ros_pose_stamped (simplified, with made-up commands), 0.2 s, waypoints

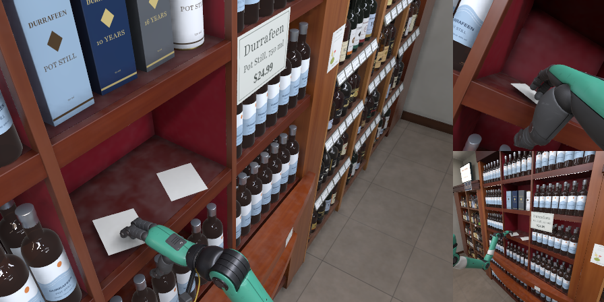R 499 663 1330, 39 52 -76, 60 49 64, 96, tips 21 4 154, 28 128 149, 6 112 154. Camera -176 553 2168, 78 -13 -62, -17 -99 -1
pose: {position: {x: 0.4988, y: 0.6628, z: 1.3304}, orientation: {x: 0.378, y: 0.859, z: 0.337, w: 0.076}}
gripper: {position: 0.0955}
thumb: {thumb_x: 0.0213, thumb_y: 0.0040, thumb_z: 0.1536}
index: {index_x: 0.0285, index_y: 0.1282, index_z: 0.1490}
middle: {middle_x: 0.0060, middle_y: 0.1116, middle_z: 0.1545}

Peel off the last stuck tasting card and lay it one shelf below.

pose: {position: {x: 0.4982, y: 0.6653, z: 1.3274}, orientation: {x: 0.394, y: 0.847, z: 0.357, w: 0.028}}
gripper: {position: 0.0958}
thumb: {thumb_x: 0.0213, thumb_y: 0.0024, thumb_z: 0.1534}
index: {index_x: 0.0295, index_y: 0.1146, index_z: 0.1544}
middle: {middle_x: 0.0060, middle_y: 0.1211, middle_z: 0.1536}
